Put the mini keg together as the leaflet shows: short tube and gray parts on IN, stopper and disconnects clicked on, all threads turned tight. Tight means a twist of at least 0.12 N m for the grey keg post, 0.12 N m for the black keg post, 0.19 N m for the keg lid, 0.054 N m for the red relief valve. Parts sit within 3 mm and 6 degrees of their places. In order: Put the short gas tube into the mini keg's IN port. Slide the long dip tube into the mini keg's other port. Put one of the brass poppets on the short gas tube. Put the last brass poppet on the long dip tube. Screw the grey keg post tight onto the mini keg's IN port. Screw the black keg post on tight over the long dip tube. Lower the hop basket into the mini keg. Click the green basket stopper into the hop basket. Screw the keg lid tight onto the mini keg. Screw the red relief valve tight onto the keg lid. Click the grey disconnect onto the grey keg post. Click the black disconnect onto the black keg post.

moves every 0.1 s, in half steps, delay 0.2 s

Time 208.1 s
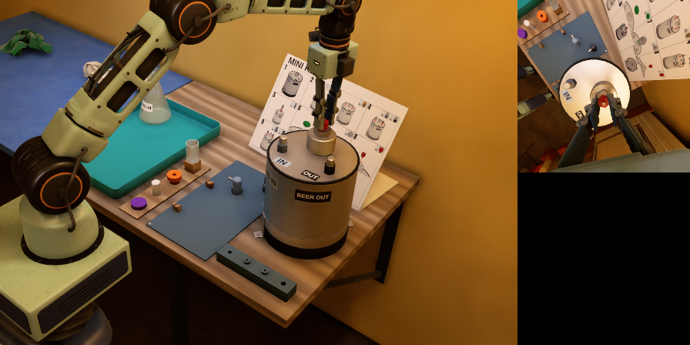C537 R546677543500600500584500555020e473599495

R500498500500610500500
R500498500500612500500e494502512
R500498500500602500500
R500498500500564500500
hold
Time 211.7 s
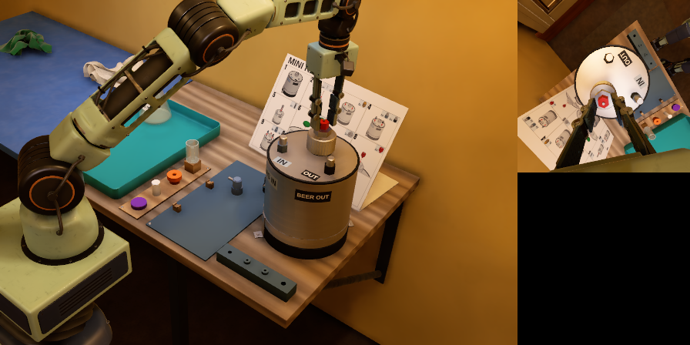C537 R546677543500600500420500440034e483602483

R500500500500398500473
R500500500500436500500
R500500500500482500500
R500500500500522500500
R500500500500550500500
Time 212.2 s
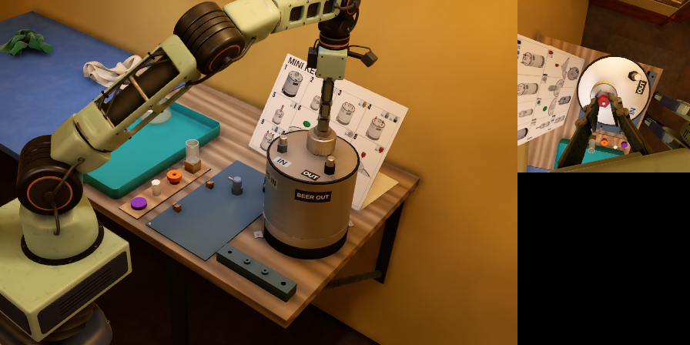C537 R546677543500600500487500401021e485604480

R500500500500578500500
R500500500500598500500
R500500500500608500500
R500500500498610501500e493496512
R499500498498612501500
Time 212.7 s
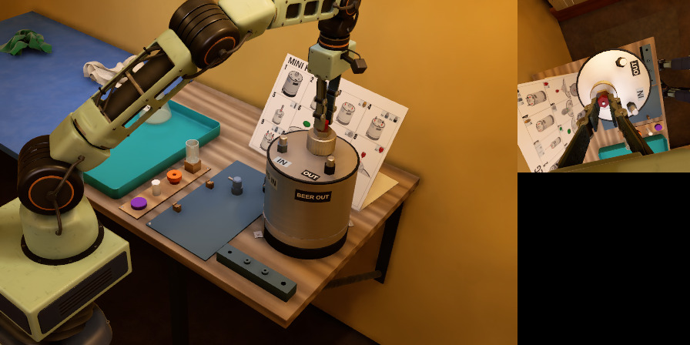C537 R546677543500600500429500429020e483602482

R499500498500612500500
R499500498500610500500
R499500498498610501500
R499500498500608500500
R499500498500608500500
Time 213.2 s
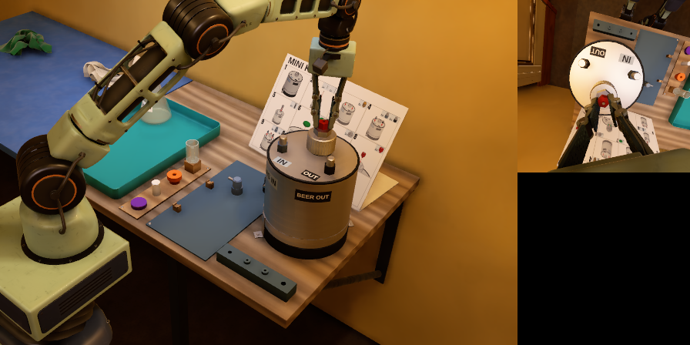C537 R546677543500600500404500527020e480600486

R497500499500610500500
R497500499500610500500
R497500499500610500500
R497500499500608500500
R497500499500610500500e494498510
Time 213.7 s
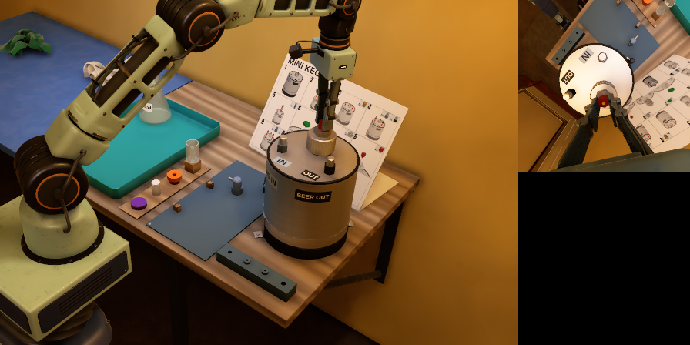C537 R546678543500600500474500597020e477599491

R497498499500612500500
R497498499500610500500
R498498501500608500500
R498498501500608500500
R498498501499608498500
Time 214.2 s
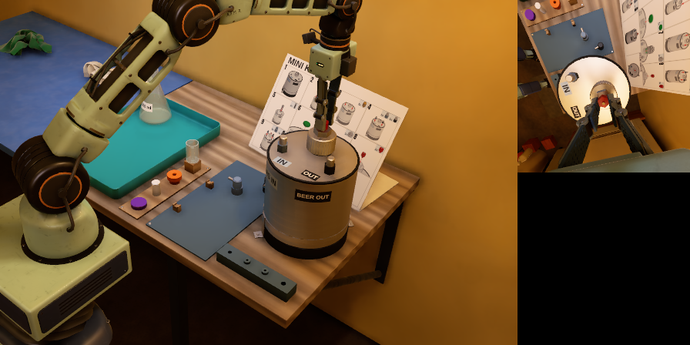C537 R546678543499600500571501570020e474599494

R498498501499610498500
R498498501500610500500
R498498501499608498500
R499498503499602498500
R501498502499564498500
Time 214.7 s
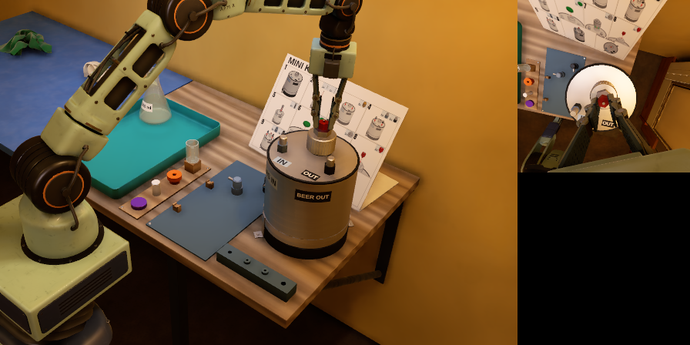C537 R546678543499600500597501475020e471599499

hold
hold
R500498500500500500500
hold
hold
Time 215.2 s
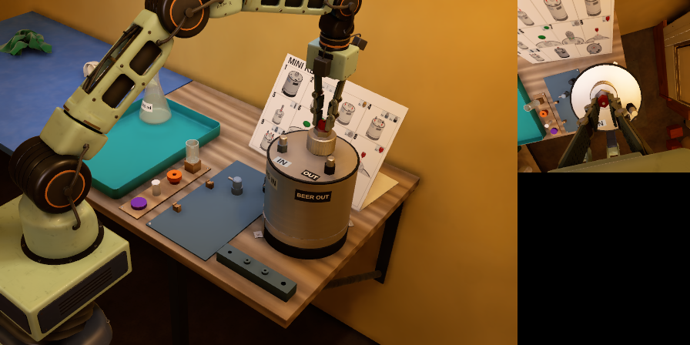C537 R546678543499600500580501440020e470600501

hold
hold
R501498502499498498514
R501498502499494498500
R500498500499476498500
R499500498500452500500
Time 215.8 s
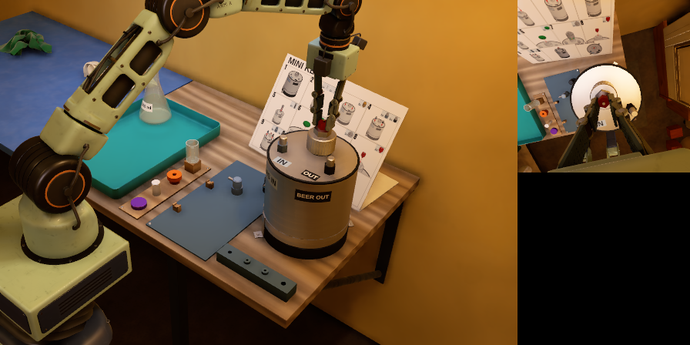C537 R546678543499600500580500441026e470600501

R499502498500426500500
R500502500500406500500
R500500500500398500500
R500500500500396500500
R500500500498396501500e517502479
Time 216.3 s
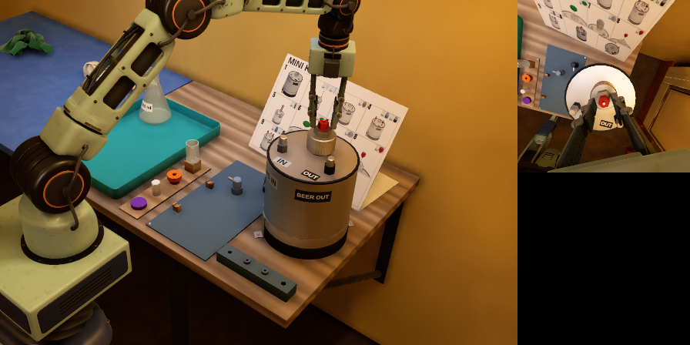C537 R546678543500600500600500500034e471599499

R500502500498394501500
R502502499501396502500
R500500500501396502500
R500500500500396500500
R500500500500396500500
